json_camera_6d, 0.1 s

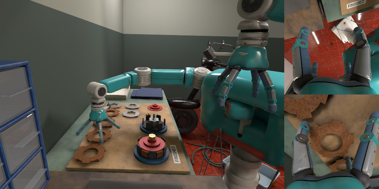R -208 184 804, -3 95 30, 37 29 -88, 126, tips 0 -73 123, 97 0 108, 0 73 123, -96 0 109. L 248 8 422, -2 95 31, -49 -28 83, 126, tips 0 73 123, 73 0 123, 0 -73 123, -73 0 123. Base. Camera 1223, 2 -95 -31
{"right": {"position": [-0.208, 0.184, 0.804], "rotation": [0.930, -0.083, 0.358, 0.366, 0.293, -0.883], "gripper": 0.126, "thumb": [0.000, -0.073, 0.123], "index": [0.097, 0.000, 0.108], "middle": [0.000, 0.073, 0.123], "ring": [-0.096, 0.000, 0.109]}, "left": {"position": [0.248, 0.008, 0.422], "rotation": [-0.872, 0.131, -0.473, -0.490, -0.278, 0.826], "gripper": 0.126, "thumb": [0.000, 0.073, 0.123], "index": [0.073, 0.000, 0.123], "middle": [0.000, -0.073, 0.123], "ring": [-0.073, 0.000, 0.123]}, "base": [0.000, 0.000, 0.000]}

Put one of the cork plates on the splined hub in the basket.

{"right": {"position": [-0.208, 0.192, 0.807], "rotation": [0.930, -0.090, 0.356, 0.366, 0.303, -0.880], "gripper": 0.126, "thumb": [0.000, -0.073, 0.123], "index": [0.096, 0.000, 0.108], "middle": [0.000, 0.073, 0.123], "ring": [-0.095, 0.000, 0.109]}, "left": {"position": [0.248, 0.008, 0.422], "rotation": [-0.872, 0.132, -0.472, -0.490, -0.278, 0.826], "gripper": 0.126, "thumb": [0.000, 0.073, 0.123], "index": [0.073, 0.000, 0.123], "middle": [0.000, -0.073, 0.123], "ring": [-0.073, 0.000, 0.123]}, "base": [0.000, 0.000, 0.000]}
